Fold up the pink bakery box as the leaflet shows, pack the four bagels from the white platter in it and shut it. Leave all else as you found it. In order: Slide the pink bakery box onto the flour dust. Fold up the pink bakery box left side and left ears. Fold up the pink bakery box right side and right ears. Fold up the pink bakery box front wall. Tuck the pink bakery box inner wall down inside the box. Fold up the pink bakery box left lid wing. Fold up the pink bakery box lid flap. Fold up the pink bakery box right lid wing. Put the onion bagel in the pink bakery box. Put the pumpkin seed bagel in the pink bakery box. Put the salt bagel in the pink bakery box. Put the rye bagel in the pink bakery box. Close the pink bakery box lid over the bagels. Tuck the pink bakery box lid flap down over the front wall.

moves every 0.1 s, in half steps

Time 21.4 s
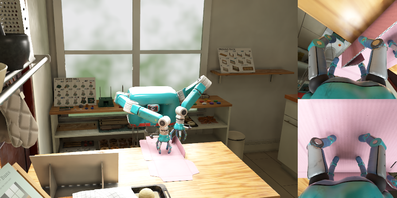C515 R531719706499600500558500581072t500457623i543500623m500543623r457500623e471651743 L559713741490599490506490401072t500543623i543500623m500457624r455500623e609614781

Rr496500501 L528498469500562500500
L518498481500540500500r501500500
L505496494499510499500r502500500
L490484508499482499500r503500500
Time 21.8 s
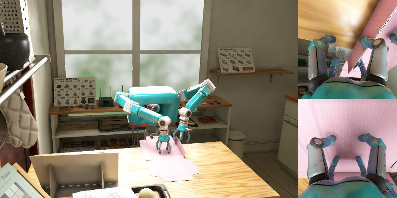C515 R531719706499600500558500581072t500457623i543500623m500543623r457500623e471651743 L563713737488599493478490403073t500543622i543500623m500457624r454500623e615619781

L480470517500462500500
Rm500501500 L478458521500458500500r503500500
L484454521500466500500t500501501r503500500
L491470513500480500500r502500500
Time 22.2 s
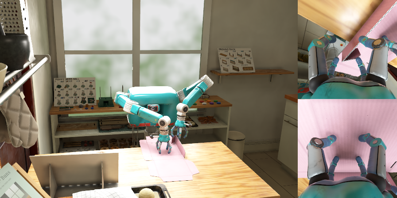C515 R531719706500600500558500581072t500457623i543500623m500543623r457500623e471651743 L559705741491599489504490401074t500544623i543500623m500457624r457500623e611611784

Ri502500501 L497490503t500500501r501500500e492488503
Rm500501500r496500500 Lt500499500r499500500e494496500
hold
hold
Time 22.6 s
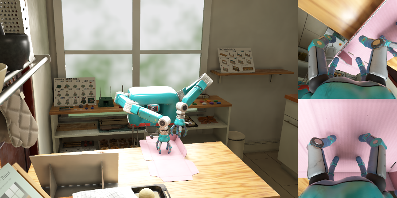C515 R531719706500600500558500581073t500457623i543500623m500544623r457500623e471651743 L559704742491599489507490401073t500543623i543500623m500457624r457500623e610609785

hold
hold
hold
L522498452497520497500
